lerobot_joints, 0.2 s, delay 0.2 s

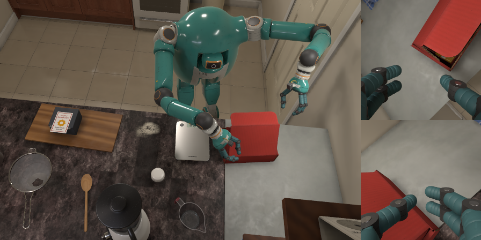R joints 80 29 -23 66 66 -76 93, 685 -29 155, 42 59 -69, 60 -75 -28, 11, tips 0 -14 144, 12 14 146, -12 14 146. L joints 102 82 -63 103 97 -75 69, 546 244 248, 47 -22 -85, -84 -40 -36, 52, tips 0 35 146, 12 -34 147, -12 -34 146. Torso joints 467. Base. Camera 1173 -420 1317, -51 13 -85, 19 98 4
{"right_j1.pos": 79.9, "right_j2.pos": 28.6, "right_j3.pos": -22.9, "right_j4.pos": 66.3, "right_j5.pos": 66.4, "right_j6.pos": -75.5, "right_j7.pos": 93.5, "right_grip.pos": 8, "right_thumb_x.pos": 0.0, "right_thumb_y.pos": -14.0, "right_thumb_z.pos": 144.4, "right_index_x.pos": 11.5, "right_index_y.pos": 13.7, "right_index_z.pos": 145.9, "right_middle_x.pos": -11.5, "right_middle_y.pos": 13.8, "right_middle_z.pos": 145.9, "left_j1.pos": 102.2, "left_j2.pos": 81.8, "left_j3.pos": -63.1, "left_j4.pos": 102.8, "left_j5.pos": 97.3, "left_j6.pos": -75.3, "left_j7.pos": 68.6, "left_grip.pos": 41, "left_thumb_x.pos": 0.0, "left_thumb_y.pos": 34.8, "left_thumb_z.pos": 145.8, "left_index_x.pos": 11.5, "left_index_y.pos": -33.9, "left_index_z.pos": 146.8, "left_middle_x.pos": -11.5, "left_middle_y.pos": -33.7, "left_middle_z.pos": 146.5, "t1.pos": 467.2, "forward.pos": 0.0, "left.pos": 0.0, "turn_left.pos": 0.0}

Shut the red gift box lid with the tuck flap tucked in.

{"right_j1.pos": 85.5, "right_j2.pos": 20.6, "right_j3.pos": -25.0, "right_j4.pos": 48.8, "right_j5.pos": 64.7, "right_j6.pos": -68.3, "right_j7.pos": 86.1, "right_grip.pos": 11, "right_thumb_x.pos": 0.0, "right_thumb_y.pos": -15.8, "right_thumb_z.pos": 145.6, "right_index_x.pos": 11.5, "right_index_y.pos": 15.0, "right_index_z.pos": 146.9, "right_middle_x.pos": -11.5, "right_middle_y.pos": 15.1, "right_middle_z.pos": 146.8, "left_j1.pos": 110.7, "left_j2.pos": 65.0, "left_j3.pos": -66.1, "left_j4.pos": 96.3, "left_j5.pos": 92.9, "left_j6.pos": -85.4, "left_j7.pos": 64.0, "left_grip.pos": 41, "left_thumb_x.pos": 0.0, "left_thumb_y.pos": 35.0, "left_thumb_z.pos": 145.8, "left_index_x.pos": 11.5, "left_index_y.pos": -34.0, "left_index_z.pos": 146.7, "left_middle_x.pos": -11.5, "left_middle_y.pos": -33.7, "left_middle_z.pos": 146.4, "t1.pos": 466.2, "forward.pos": 0.0, "left.pos": -0.2, "turn_left.pos": 0.0}
